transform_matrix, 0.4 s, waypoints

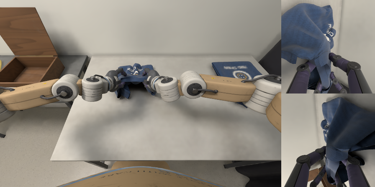R 529 -18 135, 78 33 -52, -55 0 -83, 0, tips 0 -7 147, 0 10 148. L 529 81 134, 78 -34 -52, 56 0 83, 0, tips 0 7 147, 0 -10 148. Base. Head 0 53. Camera 96 0 564, 60 0 -80, 0 -100 0
right matrix: 0.279 -0.554 0.784 0.529 -0.942 -0.001 0.335 -0.018 -0.185 -0.833 -0.522 0.135; gripper: 0.000; thumb: 0.000 -0.007 0.147; index: 0.000 0.010 0.148
left matrix: 0.287 0.558 0.779 0.529 0.939 -0.001 -0.345 0.081 -0.192 0.830 -0.524 0.134; gripper: 0.000; thumb: 0.000 0.007 0.147; index: 0.000 -0.010 0.148
base: 0.000 0.000 0.000
head: -0.002 0.922

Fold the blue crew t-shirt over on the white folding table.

right matrix: 0.281 -0.547 0.788 0.500 -0.942 -0.001 0.335 -0.017 -0.182 -0.837 -0.516 0.109; thumb: 0.000 0.027 0.124; index: 0.000 -0.038 0.111
left matrix: 0.295 0.548 0.783 0.501 0.937 -0.003 -0.350 0.082 -0.189 0.837 -0.514 0.108; thumb: 0.000 -0.025 0.124; index: 0.000 0.037 0.112
